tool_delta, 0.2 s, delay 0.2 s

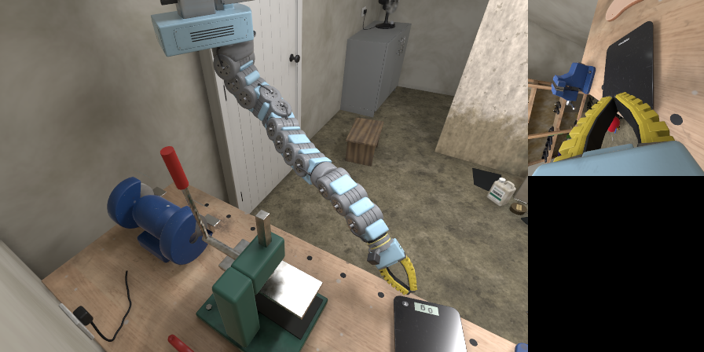R 341 779 422, 46 56 -69, -81 59 -6, 0. Base. Camera 867, -4 64 77, 100 7 0

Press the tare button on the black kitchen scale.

R483517530500500500500
